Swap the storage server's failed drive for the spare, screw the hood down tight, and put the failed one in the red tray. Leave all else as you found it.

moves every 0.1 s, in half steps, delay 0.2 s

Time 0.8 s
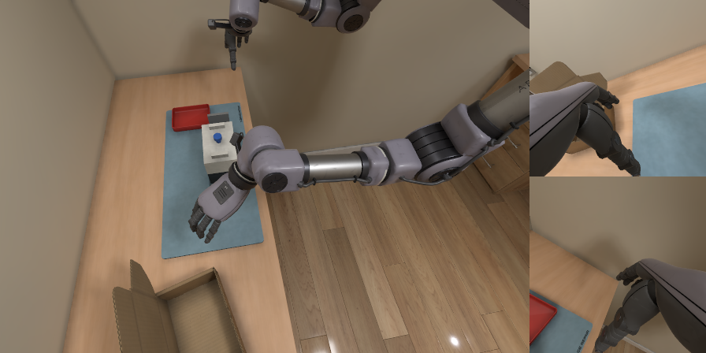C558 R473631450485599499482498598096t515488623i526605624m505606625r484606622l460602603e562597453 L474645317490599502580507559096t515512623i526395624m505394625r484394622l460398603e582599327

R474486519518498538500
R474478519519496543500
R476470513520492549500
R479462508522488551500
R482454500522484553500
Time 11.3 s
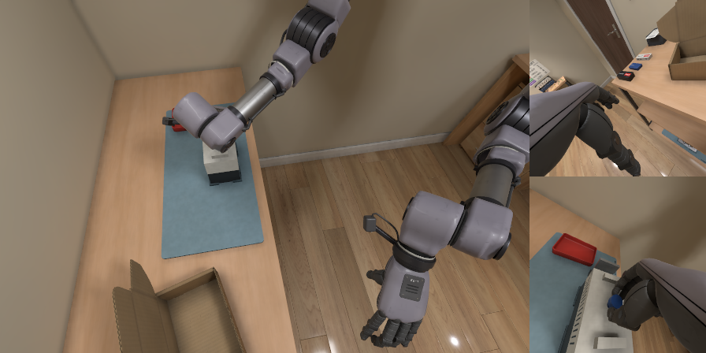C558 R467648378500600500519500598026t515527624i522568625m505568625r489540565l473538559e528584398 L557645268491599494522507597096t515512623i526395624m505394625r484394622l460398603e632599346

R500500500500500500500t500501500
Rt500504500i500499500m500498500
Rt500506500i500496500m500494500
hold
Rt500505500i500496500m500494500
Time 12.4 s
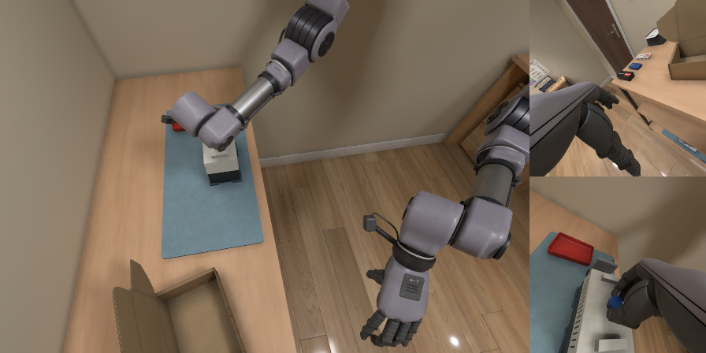C558 R467648378500600500522500598020t515528625i522564626m505563626r489540566l473538560e527583398 L557645268491599495522507597096t515512623i526395624m505394625r484394622l460398603e632599346

Rr500500497
R500500500500494500500t502521493i499490497m500488495r500500497l500500498
R500500500500486500500t502520493i499491497m500489495l500500498
R500500500500476500500r500500497l500500498
R500500500500466500500r500501497l500500498
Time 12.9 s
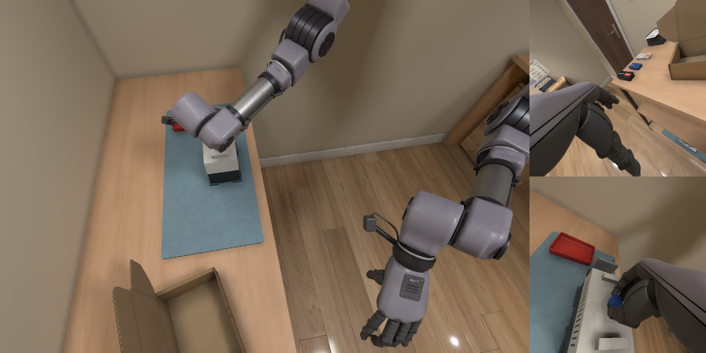C558 R467648378500600500519500598017t515531624i522564625m505563626r489540561l473538556e527583398 L557645268491599495522507597096t515512623i526395624m505394625r484394622l460398603e632599346

R500500500500450500500
R500500500500436500500t502522492i499490497m500488495r500501497l500501498
R500500500500420500500t502520493i499491497m500489495r500501498l500501498
R500500500500408500500t502523492i499489497m500488495l500501498
R500500500499396501500t502522492i499490497r500501499l500501498
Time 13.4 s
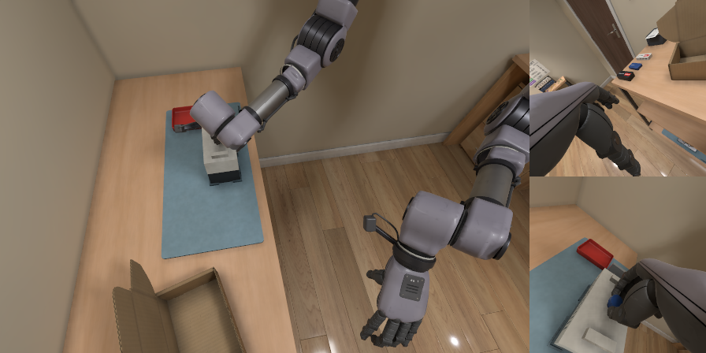C558 R467648378501600500477500597017t515531624i522564625m505562625r488541557l473538553e535590402 L557645268491599495522507597096t515512623i526395624m505394625r484394622l460398603e632599346

R500500500499386501500t502524491i499489496m500487494r500501499
R501500501500382500500t503527489i499487496m500486493l500501499
R501500501500380500500t503528488m500485493
R499500501499380501500
R499500501499382501500
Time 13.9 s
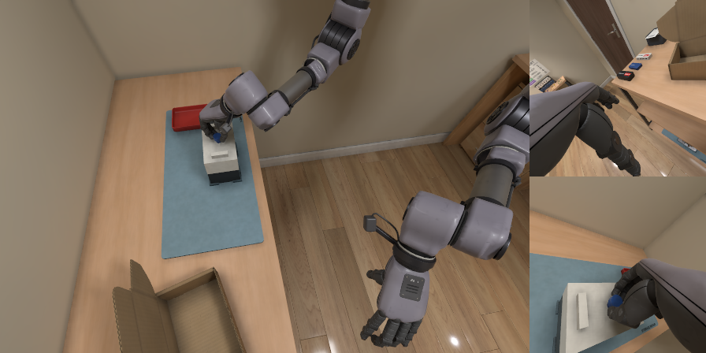C558 R467648378501600500407501536016t515531624i522564625m505562625r488543556l472540551e550601421 L557645268491599495522507597096t515512623i526395624m505394625r484394622l460398603e632599346

R499500501499380501500
R499500501499380499500
R499500501499382499500
R499500501499378499500
R499500501499382499500
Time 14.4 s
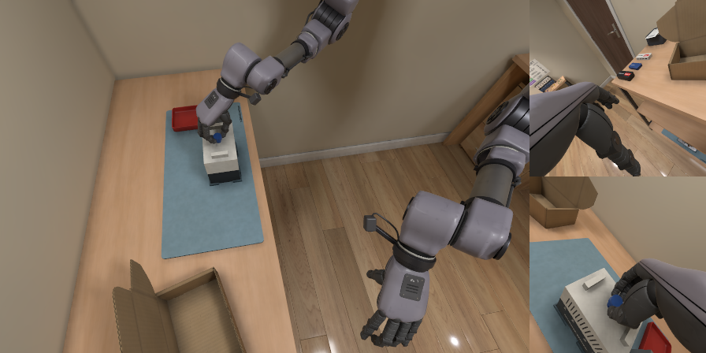C558 R468648378500600501422500437016t516531624i522563625m505562625r488543556l472540551e547602447 L557645268491599495522507597096t515512623i526395624m505394625r484394622l460398603e632599346

R497500500500382497500
R497500500500380497500
R497500500499380496500
R497500500499380496500
R497500500502378496500
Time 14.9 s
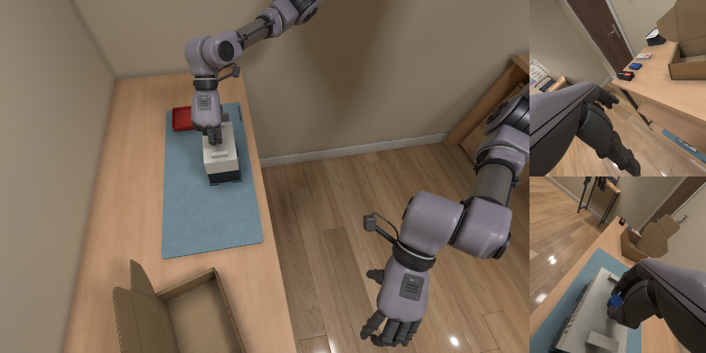C558 R467648379498600501517501401016t516532624i522564625m505562625r488543556l472540551e525592454 L557645268491599494522507597096t515512623i526395624m505394625r484394622l460398603e632599346

R499500499503378497500t501527489i499486495
R500500500503380497500
R500500500503382497500
R500500500503378497500
R501498499503380500500
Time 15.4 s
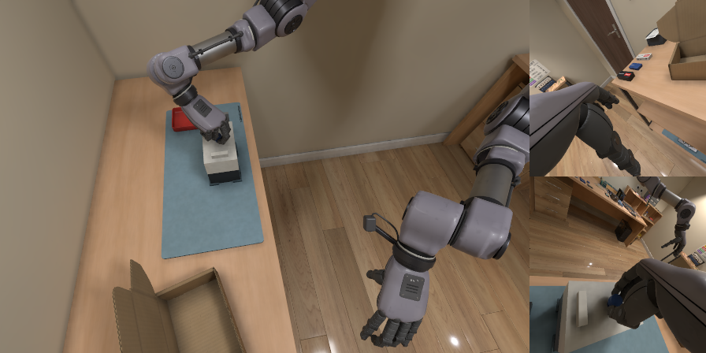C558 R467648378499600499594501467016t516532624i522564625m505562625r488543556l472540551e512583423 L557645268491599494522507597096t515512623i526395624m505394625r484394622l460398603e632599346

R503498500503386500500
R503498500503428500500
R501498501504470499500
hold
hold
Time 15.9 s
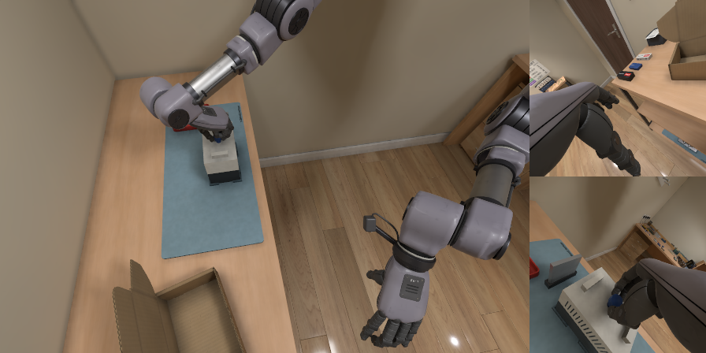C558 R467648378500600499587501549016t515532624i522564625m505562625r488543556l472540551e511569396 L557645268491599494522507597096t515512623i526395624m505394625r484394622l460398603e632599346

hold
R500498500500502500500t501521493i499489497m500489496
R500500500500504500500t500507498i500496499m500496499
R501500501500508500500t500499500i500501500m500501500
R500500500500516500500
R501500501500540500500i500501500
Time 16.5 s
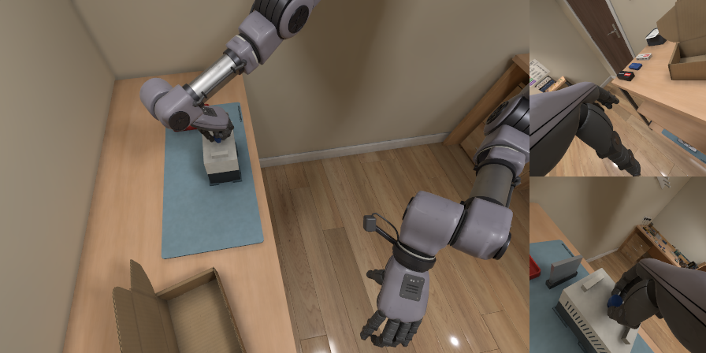C558 R467648378500600500588500548017t515531624i522564625m505563626r488543556l472540551e511567395 L557645268491599495522507597096t515512623i526395624m505394625r484394622l460398603e632599346

R500500500500566500500t500500499i500501500m500501500
R500502503500592500500t500498500i500503500m500503500
R499500501500610500500t500498500
R500500503499618499500
R501500501497622500500t500498500m500501500r500499503l500499502
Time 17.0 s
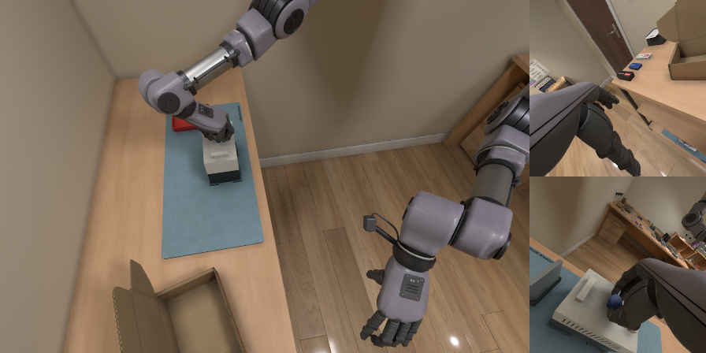C558 R467648378499600500600501505022t515529624i522567625m505565626r488543556l472540551e510573405 L557645268491599495522507597096t515512623i526395624m505394625r484394622l460398603e632599346

R503500500497620500500i500499500r500499505l501498505
R503498500497620500500r500499505l501498506
R503500500496620498500r500499506l500499505
R503500500496618501500r500499505l500500504
R503500500496620501500r500499504
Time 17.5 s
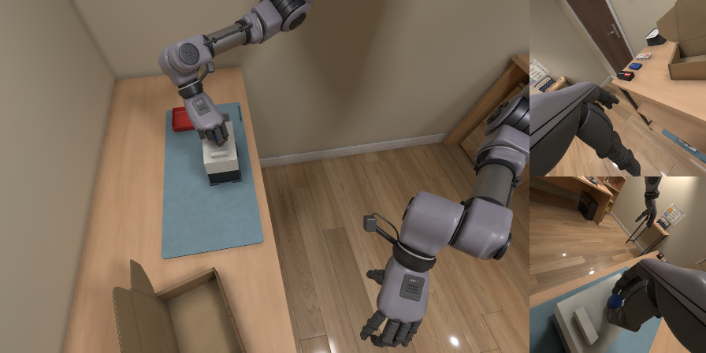C558 R467648379499600502554502416026t515526624i522568625m505567626r488542560l473538555e517588440 L557645268491599495522507597096t515512623i526395624m505394625r484394622l460398603e632599346

R503500497496620501500
R502500496497620503500
R502498496499620501500r500500501
R501498499500622503500
R500500500500618503500
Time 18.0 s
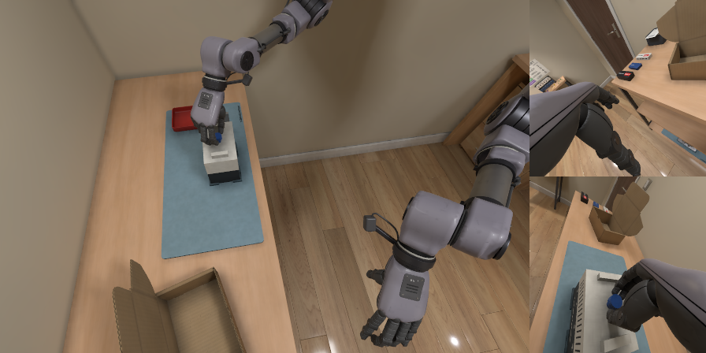C558 R467648379501600501454501411026t515526624i522568625m505567626r489540565l473538559e536597455 L557645268491599495522507597096t515512623i526395624m505394625r484394622l460398603e632599346

R500500497501622501500
R500500497501622501500
R499498496503622503500
R500500497503622503500
R499498496503622500500
